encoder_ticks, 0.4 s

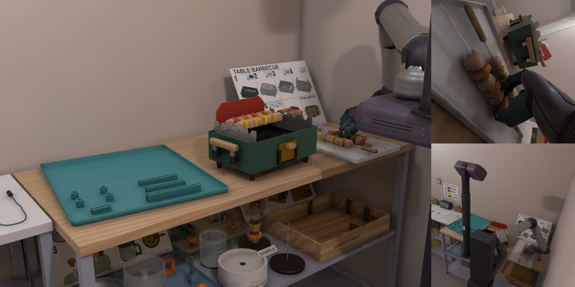R joints 39 73 -14 74 -116 -80 -11, 491 -241 25, 49 20 -85, -11 98 17, 36, tips 14 21 124, 24 72 126, 7 72 125, -10 40 66, -21 39 59. Torso joints 759. Base. Camera -625 1162 520, 78 -56 -29, -58 -81 -1
2495,2884,1889,2889,726,1133,1923,36,14,21,124,24,72,126,7,72,125,-10,40,66,-21,39,59,759,0,0,2048

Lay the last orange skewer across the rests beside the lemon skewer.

2499,2883,1891,2890,728,1132,1915,35,15,21,124,24,72,126,6,72,125,-10,40,65,-21,39,59,759,0,0,2048
